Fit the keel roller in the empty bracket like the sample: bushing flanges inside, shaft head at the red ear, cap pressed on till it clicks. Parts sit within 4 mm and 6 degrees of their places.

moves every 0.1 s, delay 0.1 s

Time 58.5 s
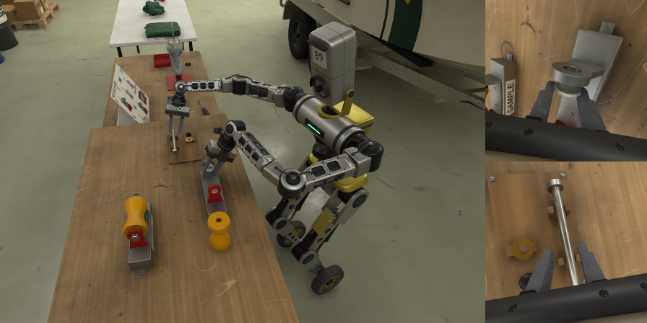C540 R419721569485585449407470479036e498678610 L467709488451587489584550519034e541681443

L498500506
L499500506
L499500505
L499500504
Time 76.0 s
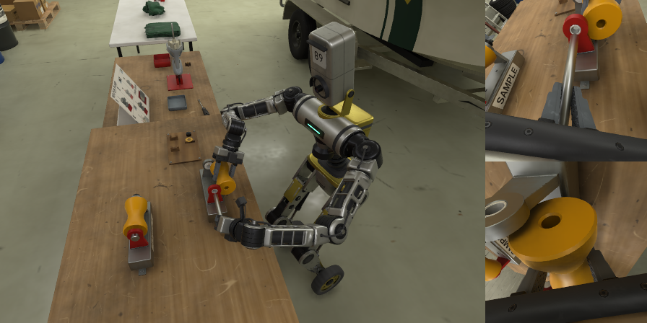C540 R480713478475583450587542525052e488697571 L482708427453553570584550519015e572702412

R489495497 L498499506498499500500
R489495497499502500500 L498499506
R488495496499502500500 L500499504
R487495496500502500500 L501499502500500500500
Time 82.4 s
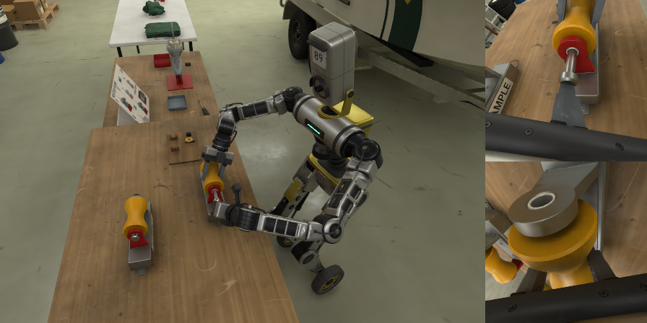C540 R470711475472582451589542519052e487695568 L478708443452553570584550519000e570706415

hold
hold
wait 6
L500499503
L499499505
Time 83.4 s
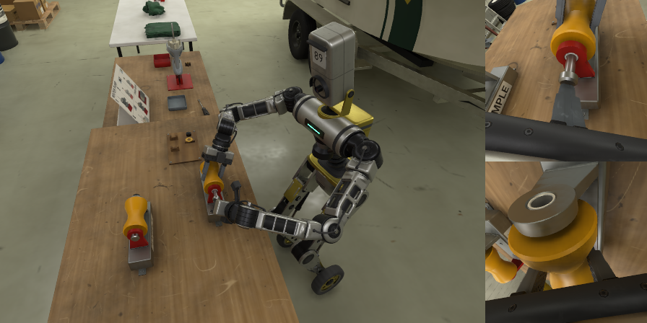C540 R470711475472582450589542519052e487695568 L477709445452553570584550519000e570706416

L499500506
L499500506
L499500506
L499500506
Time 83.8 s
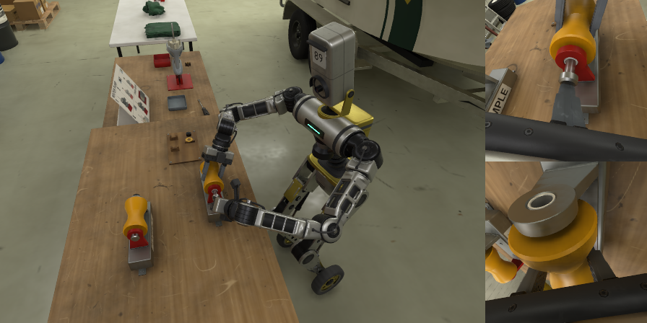C540 R470711475472582451589542519052e487695568 L477708447452553570584550519000e569706416

L499500506
L499500506
L499500506
L499500506
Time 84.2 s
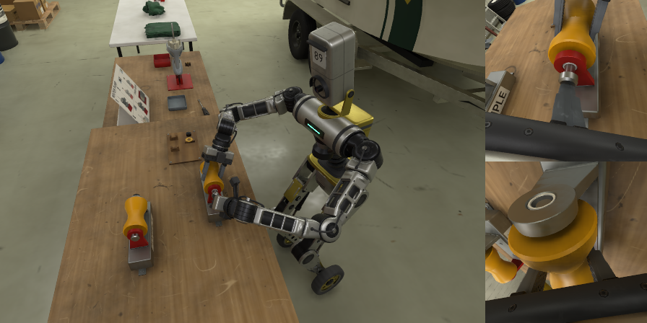C540 R470711475472582450589542519052e487695568 L476709450453553570584550519000e569707417

L499499506
L499500505
L499500505
L499500506
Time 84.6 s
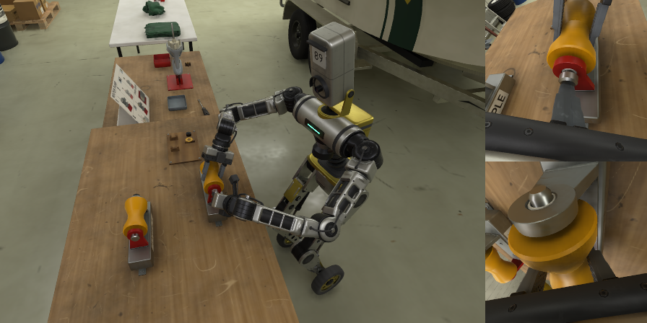C540 R470711475472582450589542519052e487695568 L476709452452553570584550519000e568707418

L499500506
L499500504
hold
L500499504
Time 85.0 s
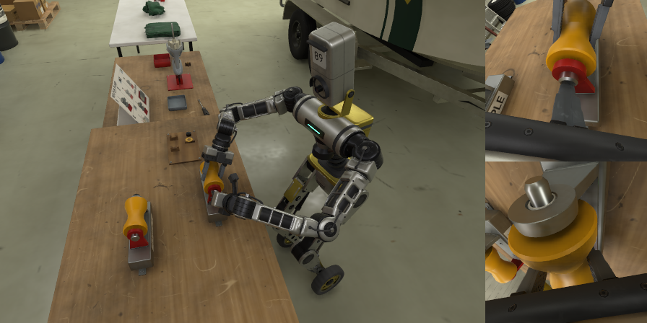C540 R470711475472582450589542520052e487695568 L475709453452554570584550520000e568707418

hold
hold
R501499499499500500522
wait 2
R501498499500500500500
hold
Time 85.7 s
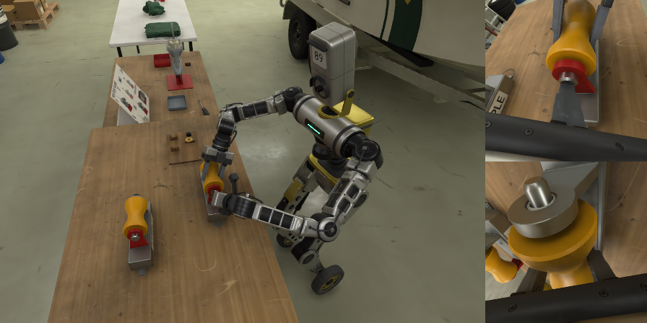C540 R470711475472582450589542519052e487695568 L475708453452554570584550520000e568707418

R500501501
R500499504501500500500
R504488511503498500500
R507475519506497501480
